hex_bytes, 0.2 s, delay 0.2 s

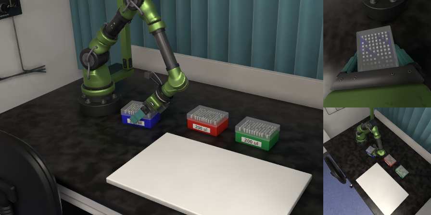R -109 695 1416, -65 69 31, 43 0 90, 88. Camera 729, -2 43 90, 100 4 0

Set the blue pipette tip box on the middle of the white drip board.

8437416998ED7F671C329
